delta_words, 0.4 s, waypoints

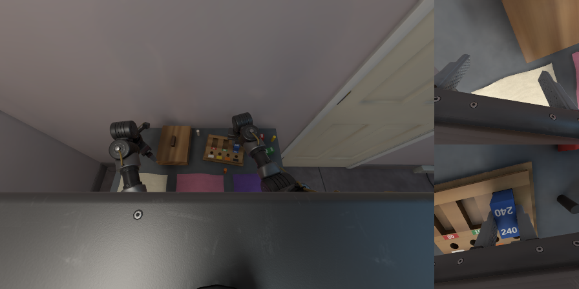R 110 764 394, 1 100 0, 99 -1 -16, 29. L -354 710 316, 0 100 0, 78 0 -63, 110. Base. Head 0 63. Camera 1621, 0 89 45, 100 0 0

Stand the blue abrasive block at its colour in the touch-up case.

R down 10 close 29 L right 0 tipaway 0 B500500500
